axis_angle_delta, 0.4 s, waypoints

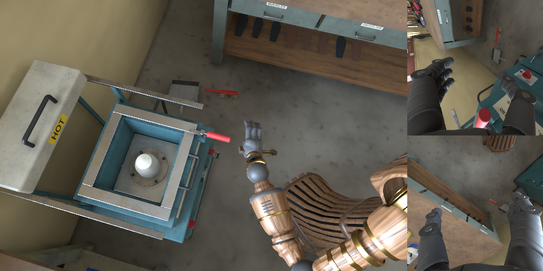R 435 -370 1300, 0 0 -100, 0 100 0, 126, tips 0 -75 145, 23 74 147, 0 74 147, -23 74 147. L 499 331 942, 71 -41 -57, -41 41 -81, 88, tips 0 53 146, 23 -48 148, 0 -52 148, -23 -50 148. Camera 290 682 1962, 27 -17 -95, -49 -87 1

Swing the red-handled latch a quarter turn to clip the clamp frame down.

right position: -0.2 -0.1 0.0
left position: -1.3 -3.9 0.5; rotation: -0.44 0.23 -0.87 0.2; gripper: 12.6; thumb: 0.0 2.2 0.0; index: 0.0 -2.5 -0.1; middle: 0.0 -2.1 -0.1; ring: 0.0 -2.3 -0.1
